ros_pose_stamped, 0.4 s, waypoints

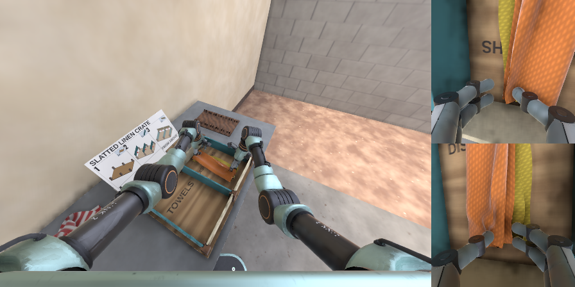R 564 -97 54, -14 28 -95, 83 -49 -27, 25, tips 0 -22 145, 12 20 146, -12 20 147. L 689 85 53, 22 -12 -97, -84 49 -25, 25, tips 0 22 145, 12 -20 147, -12 -21 147. Base. Head 0 48. Camera 131 0 732, 67 0 -74, 0 -100 0
right_pose: {position: {x: 0.5638, y: -0.0969, z: 0.0541}, orientation: {x: -0.862, y: -0.482, z: -0.007, w: 0.158}}
right_gripper: {position: 0.0246}
right_thumb: {thumb_x: 0.0000, thumb_y: -0.0215, thumb_z: 0.1455}
right_index: {index_x: 0.0115, index_y: 0.0201, index_z: 0.1464}
right_middle: {middle_x: -0.0115, middle_y: 0.0202, middle_z: 0.1469}
left_pose: {position: {x: 0.6889, y: 0.0846, z: 0.0532}, orientation: {x: -0.495, y: 0.860, z: -0.109, w: 0.065}}
left_gripper: {position: 0.0251}
left_thumb: {thumb_x: 0.0000, thumb_y: 0.0216, thumb_z: 0.1455}
left_index: {index_x: 0.0115, index_y: -0.0205, index_z: 0.1466}
left_middle: {middle_x: -0.0115, middle_y: -0.0206, middle_z: 0.1469}
base: {forward: 0.0000, left: 0.0000, turn_left: 0.000}
head: {pan: -0.001, tilt: 0.838}

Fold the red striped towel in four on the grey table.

right_pose: {position: {x: 0.5736, y: -0.1031, z: 0.0557}, orientation: {x: -0.864, y: -0.487, z: -0.007, w: 0.130}}
right_thumb: {thumb_x: 0.0000, thumb_y: -0.0218, thumb_z: 0.1454}
right_index: {index_x: 0.0115, index_y: 0.0205, index_z: 0.1466}
right_middle: {middle_x: -0.0115, middle_y: 0.0209, middle_z: 0.1468}
left_pose: {position: {x: 0.6956, y: 0.0799, z: 0.0561}, orientation: {x: -0.493, y: 0.858, z: -0.125, w: 0.074}}
left_gripper: {position: 0.0250}
left_thumb: {thumb_x: 0.0000, thumb_y: 0.0219, thumb_z: 0.1455}
left_index: {index_x: 0.0115, index_y: -0.0203, index_z: 0.1467}
left_middle: {middle_x: -0.0115, middle_y: -0.0204, middle_z: 0.1470}
base: {forward: -0.0001, left: -0.0001, turn_left: 0.000}
